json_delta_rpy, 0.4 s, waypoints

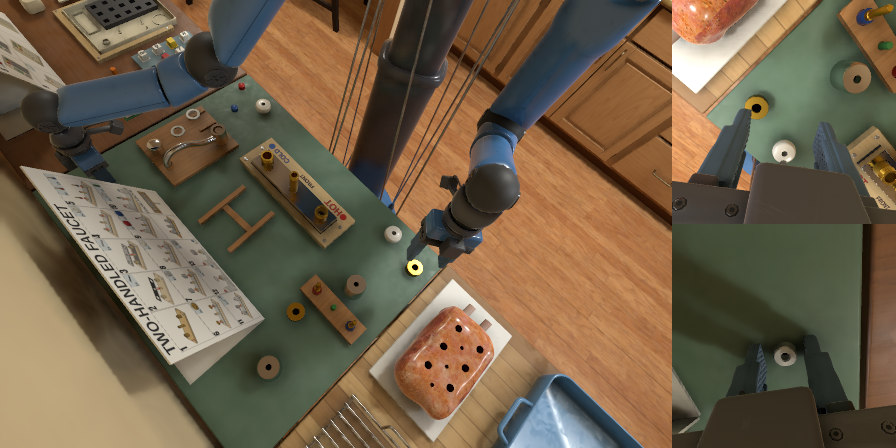R 368 -640 896, 0 0 -100, -50 -87 0, 36. L 381 134 1051, 18 -5 -98, 12 -99 7, 58. Base. Camera 679 -65 1702, -42 0 -91, -28 95 13

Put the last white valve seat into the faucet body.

{"right": {"position": {"x": 0.1, "y": -0.1, "z": 0.3}, "grip": 0.11}, "base": {"forward": -0.1, "left": 0.1, "turn_left": 0.0}}
